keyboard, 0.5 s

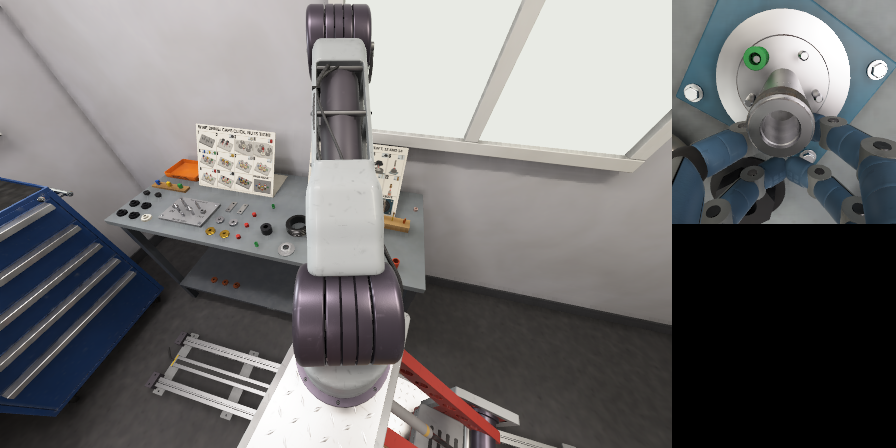R 1 671 627, 0 100 1, -94 1 -34, 9, tips 18 -12 146, 18 13 146, -18 6 146, -18 -4 146. Base. Camera 1518, 0 72 69, 100 0 0

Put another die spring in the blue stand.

> e1 z5 thumb 0 -9 2 index 0 13 4 middle 0 12 5 ring 0 -12 4
